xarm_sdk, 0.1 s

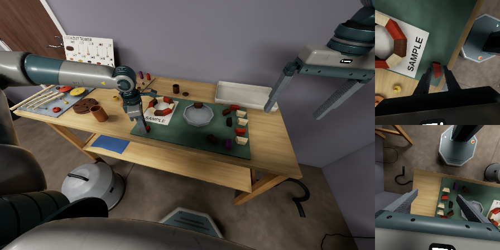R 467 -234 266, 0 0 -100, 0 100 0, 128. L 478 311 41, -1 1 -100, -89 -46 0, 39. Camera 132 17 519, 64 14 -75, 21 -98 0
right.set_servo_cartesian([467.5, -233.5, 266.0, 179.9, -0.1, 179.9])
right.set_gripper_position(850)
left.set_servo_cartesian([478.1, 310.9, 40.6, 179.8, 0.5, -62.3])
left.set_gripper_position(257)

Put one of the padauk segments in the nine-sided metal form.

right.set_servo_cartesian([467.2, -233.5, 266.1, 179.8, 0.0, 179.9])
left.set_servo_cartesian([478.0, 311.1, 38.2, 179.6, 0.0, -62.3])
left.set_gripper_position(0)
